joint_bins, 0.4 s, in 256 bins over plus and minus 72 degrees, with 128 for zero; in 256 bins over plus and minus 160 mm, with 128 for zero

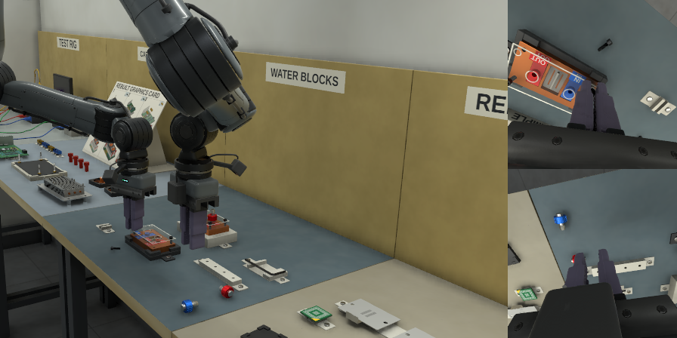R joints 8 48 -50 112 -72 -52 -54, 246 -235 112, -1 0 -100, 0 100 0, 18. L joints -5 13 -39 92 -35 -78 96, 268 57 49, 0 0 -100, -35 94 0, 7. Torso joints 646. Base. Camera -278 -1084 505, 59 76 -25, 79 -61 3

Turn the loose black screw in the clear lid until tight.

128 128 128 128 128 128 128 50 129 129 127 128 124 129 123 0 128 128 128 128
